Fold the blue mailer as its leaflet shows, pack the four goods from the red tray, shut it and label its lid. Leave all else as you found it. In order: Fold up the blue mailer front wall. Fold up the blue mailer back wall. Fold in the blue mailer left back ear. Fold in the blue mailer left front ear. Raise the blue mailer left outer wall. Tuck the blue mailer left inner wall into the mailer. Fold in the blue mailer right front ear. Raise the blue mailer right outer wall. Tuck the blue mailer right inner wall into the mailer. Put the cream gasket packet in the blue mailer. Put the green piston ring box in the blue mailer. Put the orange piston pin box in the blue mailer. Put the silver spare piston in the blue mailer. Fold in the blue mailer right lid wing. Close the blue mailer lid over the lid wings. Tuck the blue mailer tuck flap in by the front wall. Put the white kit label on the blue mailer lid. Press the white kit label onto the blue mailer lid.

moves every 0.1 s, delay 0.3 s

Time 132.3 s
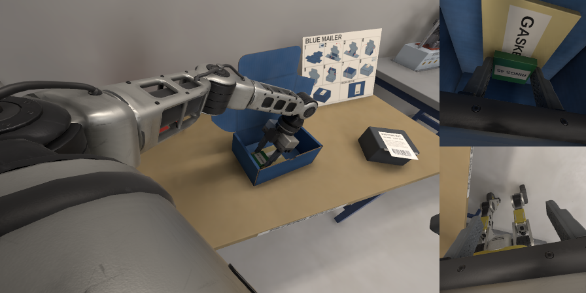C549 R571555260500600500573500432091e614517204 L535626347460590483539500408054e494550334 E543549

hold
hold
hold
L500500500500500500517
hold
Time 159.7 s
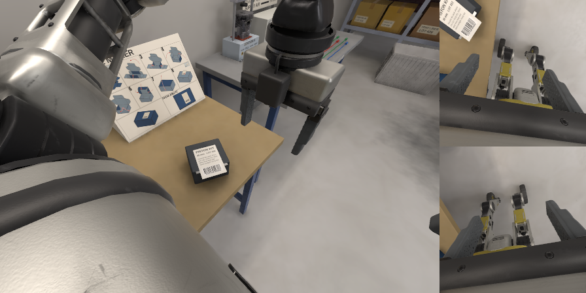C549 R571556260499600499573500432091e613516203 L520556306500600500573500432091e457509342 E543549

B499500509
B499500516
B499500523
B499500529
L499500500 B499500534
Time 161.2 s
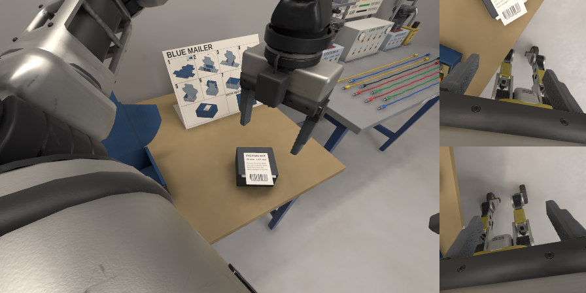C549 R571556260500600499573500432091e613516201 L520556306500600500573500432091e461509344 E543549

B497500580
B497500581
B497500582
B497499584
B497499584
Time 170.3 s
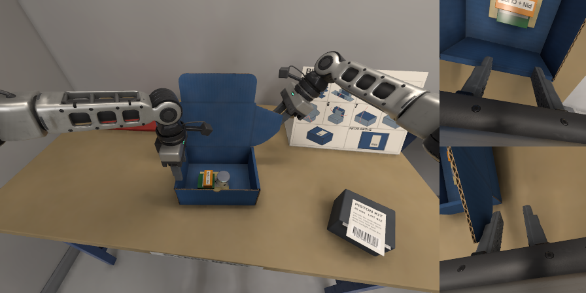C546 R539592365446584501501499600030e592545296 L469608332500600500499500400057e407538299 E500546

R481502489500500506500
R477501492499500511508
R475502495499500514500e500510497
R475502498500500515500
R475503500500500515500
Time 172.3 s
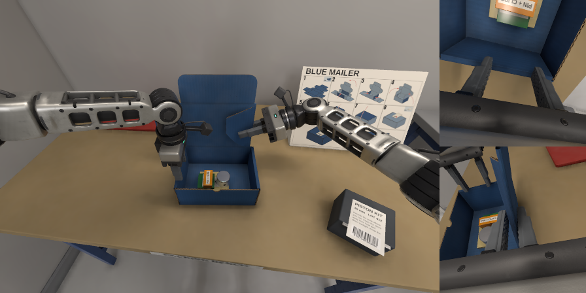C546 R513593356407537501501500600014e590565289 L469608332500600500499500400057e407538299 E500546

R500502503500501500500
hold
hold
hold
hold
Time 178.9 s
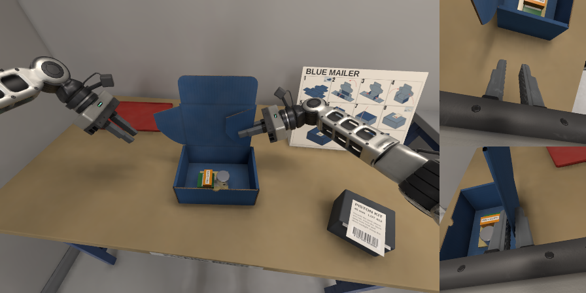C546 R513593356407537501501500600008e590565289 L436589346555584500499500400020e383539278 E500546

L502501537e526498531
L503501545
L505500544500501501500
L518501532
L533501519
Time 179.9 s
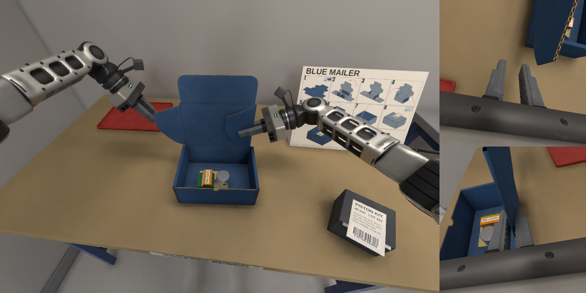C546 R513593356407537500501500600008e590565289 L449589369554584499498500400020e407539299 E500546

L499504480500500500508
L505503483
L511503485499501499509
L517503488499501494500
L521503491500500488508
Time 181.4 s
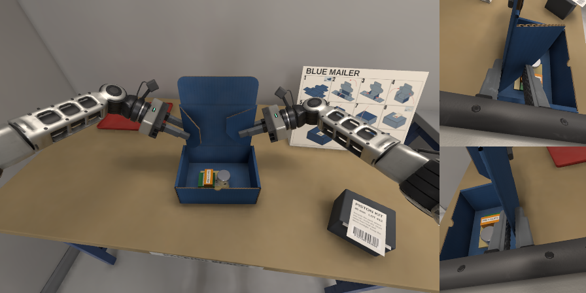C546 R513593356407537500500500600008e590565289 L476591354587549498498500400028e400554290 E500546

L505499504500500492500
L503500502500500494500
hold
L500501501500500499500
L500501501500500499493
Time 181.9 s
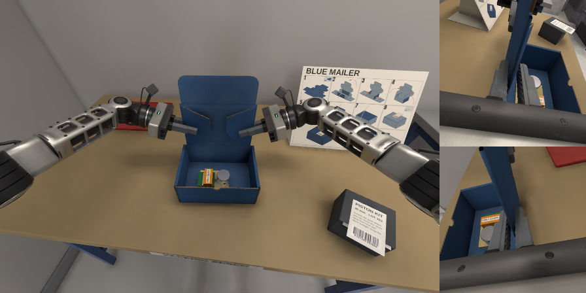C546 R513593356407537501501500600008e590565289 L481589357596529498498500400014e406561291 E500546

L500501501500499500486
hold
hold
hold
hold
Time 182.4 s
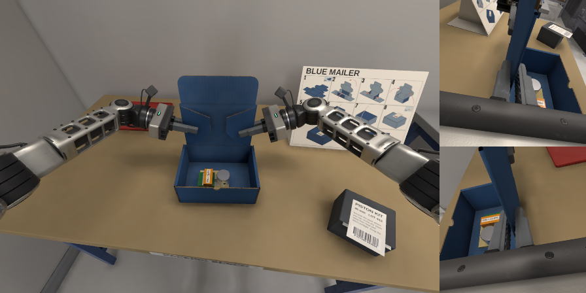C546 R513593356407537501501500600008e590565289 L481589357597526498498500400008e407562291 E500546

R498502497506501499500 L500501497506499500500
R498502494512501499500 L500501493512499500500
R498503492515500499500e514503486 L500502490516499500500
R498504491517500499500 L501503490517499500500
R498504491518501500500 L501503490518499500500
R498505491519501500500 L501504490518499499500
R498506491519500499500 L501505490518499499500
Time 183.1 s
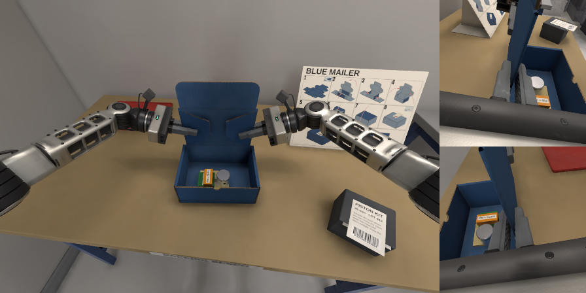C546 R513593354407537506501485599008e594566286 L481590354597526501497515401008e403564287 E500546

R498506492517500499514 L501505491517499499500
R499505495510501500500 L501503494510499499500
hold
R500499500501500500500
R503498499
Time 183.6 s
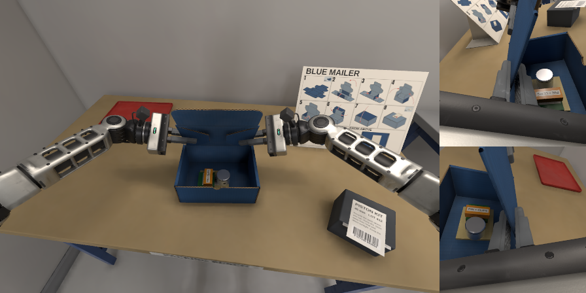C546 R513595349408534518500453588020e599571277 L481592348597524510498547412008e397569278 E500546

R520492496 L501501500501501499500
R538485492e524486484
R542478490499501498500e529479482 L500502498503500500500
R535475490499502496496e526476485 L500503496506500500500
R523474492498504491500 L499503496507500500500
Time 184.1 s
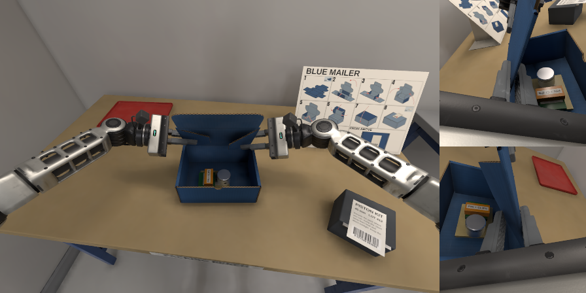C546 R516594348408533520501450587023e602571274 L481592348597523511498549413008e397569278 E500546

R513476495497506486496 L499503496507500499500
R506475496496506484500 L500503497506500499500
R503473495496506484497 L500502498505500500500
R501473495496507483500 L499502499
R499474495496507483500
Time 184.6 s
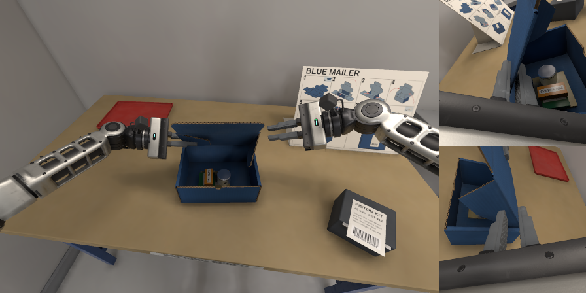C546 R532581344415546524500453588017e615556267 L481593346597522513498558418008e396571275 E500546

R495477494496507484500
R490481493495507484495
R486484493495507484500
R482487493496507484500
R478490492497507483500
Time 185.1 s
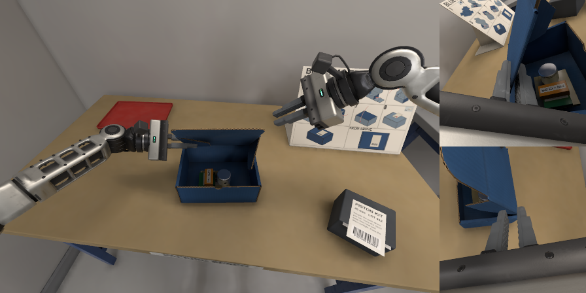C546 R533567341437571530497459591014e616543273 L481593346597521514498561421008e396572274 E500546

R475491491496507483500
R474492490496507484500
R474493491496507484492e458476530
R474494492496507484500e454474527
R473495492496507484500
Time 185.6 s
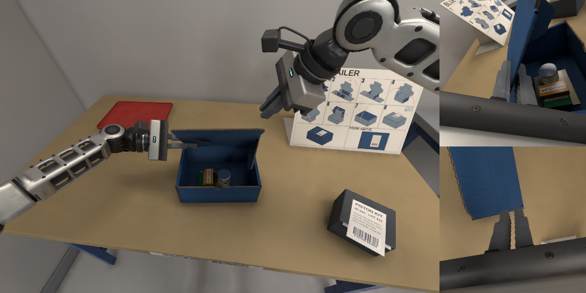C546 R522560336467589530498467594008e602534290 L481593346597521514498561421008e396572274 E500546

R468501493497505488500
R461507495498503493500
R456515498499501497500
R457518500500500499500
R473513500
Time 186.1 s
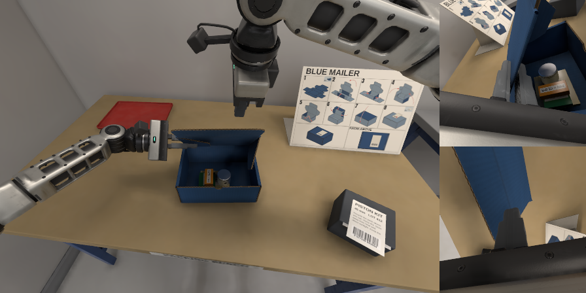C546 R507558331497596526502474596000e577523304 L481594346597521514498561421008e396572274 E500546

hold
L500501500
R500500501
R499501500
R500505494
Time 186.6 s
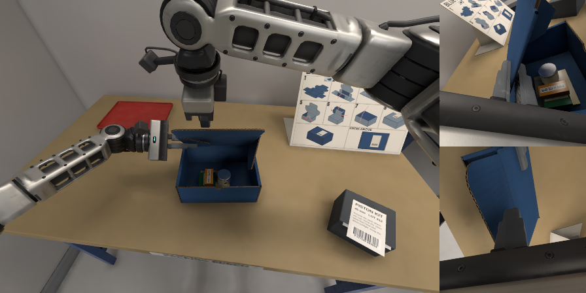C546 R490564331501597526502474597000e560524308 L481594346597521514498561421008e396572274 E500546

R500509488500500500512
R500511489
R499511493500500500517 L499500501500500499500
R499514497
R500517499499500500516 L499498503
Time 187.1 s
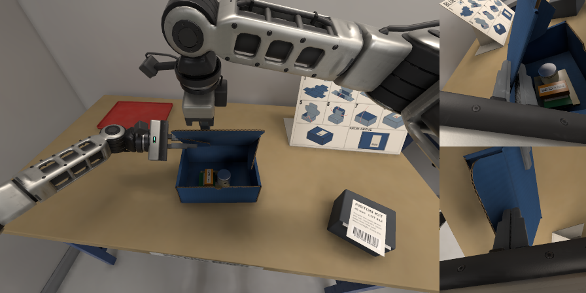C546 R490566328500597526502474597012e561525308 L481594346597521514498561421008e396572274 E500546

R501520502
R501521502500499500514
R501525502503500500500 L500499499502499499500
R500529499505500499500 L500500498506499499500
R500528501508500499500e501509500 L500502496508499499500e497503494
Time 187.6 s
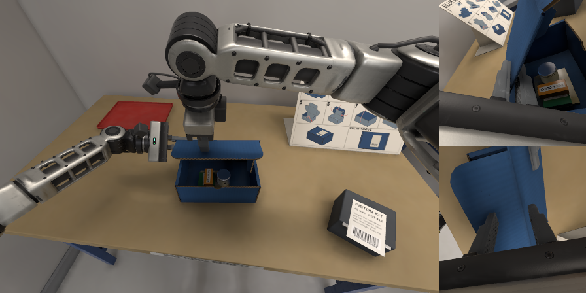C546 R490573327500597526502474597044e561529308 L481594345597521514497562422008e396572274 E500546

R500526503509500500500 L500502496508500499500
R501522504509500500500 L501502496508500499500
R501520504510500499495 L501503495508500499500
R501518502512500499500 L500504495510500499500
R500515501514500500500 L500505495511501499500
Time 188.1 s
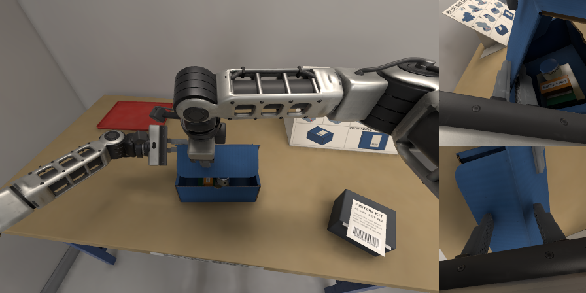C546 R490586328500593536502464593058e562534308 L481596344597519517498571430008e395574271 E500546

R501515500510500500500 L501505494511502499500
R501514499504501500495 L501506494511501499500e508514490
R501511498 L501505494510501498500e509515489
R501508497502500500494 L501504495509501498500e508513491
R501507497503500500500 L501505495509502499500e508512492
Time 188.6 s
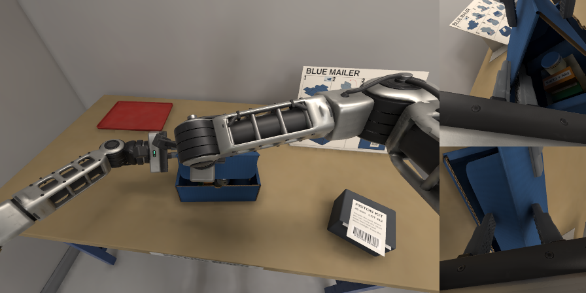C546 R490594328500584554501446584053e561539308 L481598342597516521498584445008e396578267 E500546

R500507495502501500520 L500505496508501499500e509511492
R500509491 L500504497
R500511488
R500508491
hold
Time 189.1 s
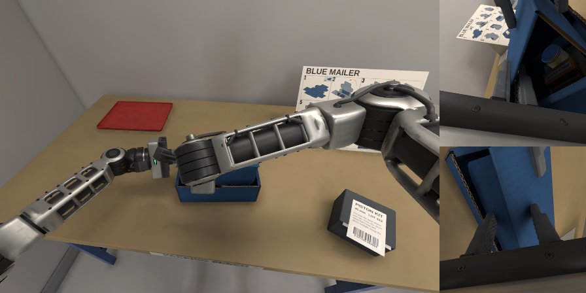C546 R490599325500582557502443582064e560541307 L481601340597511523498592461008e400584262 E500546

L500499502500499499500
hold
hold
L500499502500499499514
L497498502
L482497498e496502491
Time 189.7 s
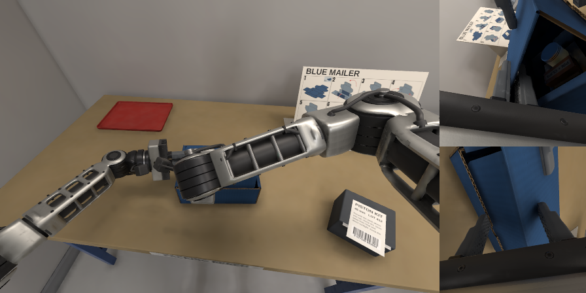C546 R490602322501581558502442581069e559544307 L481602340597511522498593463008e401585262 E500546

L466496493e489500484
L459496491e486496483
R500501499500500500495 L462495492e490497485
R500506497 L478498495e496500491
R500511494499500500496 L493500498
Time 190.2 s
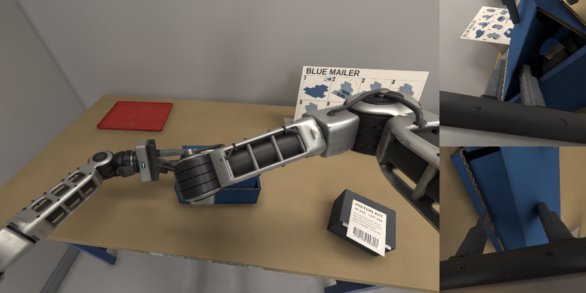C546 R490602322501582558502442582068e559544307 L471600338597510523499593463022e398585258 E500546

R499513493
R499518492499500499497
R499522493
R500525494
R500528496
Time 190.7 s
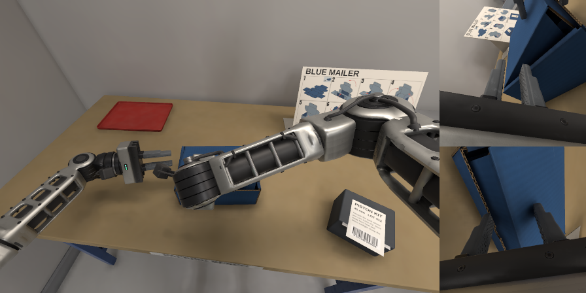C546 R490604320501581558502442581053e558545307 L463599336597510523499593463022e395584254 E500546

R500530499498500500503
R499502504500500500500 L499502503
hold
R499502507501501500497
R500499499501500500500
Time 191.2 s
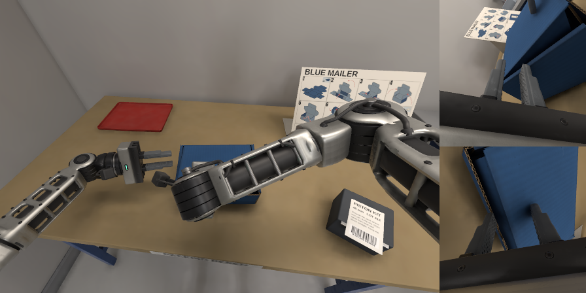C545 R490605317500581558502442581052e557547308 L463599336597510523499593463022e395585255 E500546

hold
R500500501500500500508
R501502499
R502504497499499500500
R502505497
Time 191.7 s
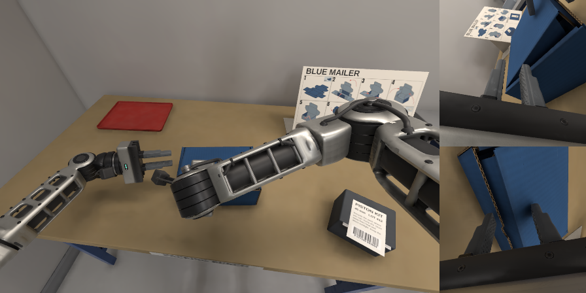C546 R490605318501581558502442581052e557547306 L463599336597510523499593463022e395584254 E500546

R501505498
R500506498
R500506499
R499506499
R500507499
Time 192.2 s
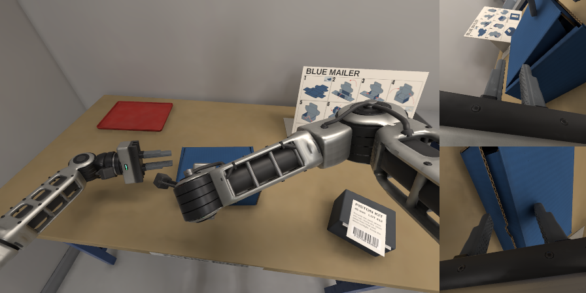C546 R490607317500582558501442582060e558548306 L463600336597510523499593463022e396584254 E500546

R500507499
R500506500
R500505500
R500505500
hold
